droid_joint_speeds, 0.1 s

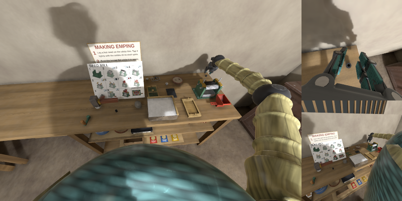R joints 84 34 84 46 75 48 33, 1122 -450 62, 58 -11 -81, -21 -98 -1, 37. Torso joints 629. Camera 126 11 673, 63 10 -77, 15 -99 0

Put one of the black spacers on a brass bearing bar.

[-0.14, 0.00, 0.19, -0.01, -0.16, -0.01, 0.00, 0.67, 0.006]
